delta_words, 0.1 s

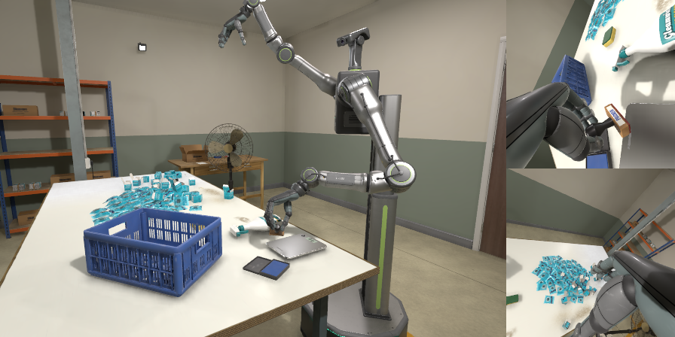R -114 -424 1670, 0 100 0, -97 0 25, 114, tips 18 -13 147, 25 124 148, 5 125 149, -15 125 145, -33 123 122. L 93 430 1114, -17 92 -36, 97 9 -23, 21, tips 19 -30 149, 25 -70 150, 4 -67 150, -15 -60 145, -32 -63 130. Camera 1310, 0 17 99, 100 0 0

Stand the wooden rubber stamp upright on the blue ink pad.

R right 0 tipaway 0 L left 16 down 1 near 13 tipnear 8 ccw 9 tipleft 1 close 15t501478494i499513495m501507497r500500500l500500500
